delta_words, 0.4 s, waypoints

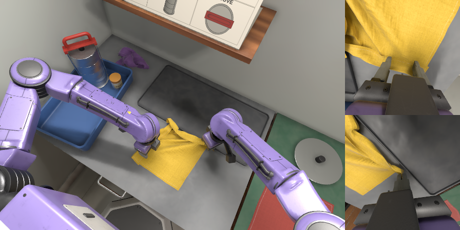R 180 744 246, 0 100 0, 88 0 47, 2. L -62 784 247, 0 100 0, -51 0 -86, 60. Base. Camera 798, 4 89 45, 100 -4 0

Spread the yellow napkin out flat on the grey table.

R up 1 near 1 close 2 L left 6 down 1 away 1 tipaway 0 B500500500
